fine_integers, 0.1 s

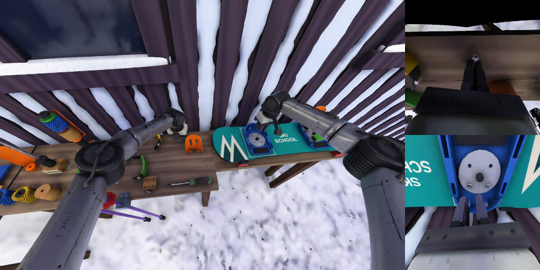R 632 -355 107, 1 3 -100, -19 98 3, 17. L 664 72 27, 0 -1 -100, -19 -98 1, 3. Base. Head -6 55. Camera 231 -8 661, 57 -6 -82, -11 -99 0
63244,-35540,10673,-2972,31194,427,1658,66396,7243,2686,31177,-3022,43,315,0,0,0,-1068,9598

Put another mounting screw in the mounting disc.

64713,-34848,16270,-7482,30104,1016,1658,66274,7209,5584,30633,-3918,301,0,4,0,-3,-1077,9597
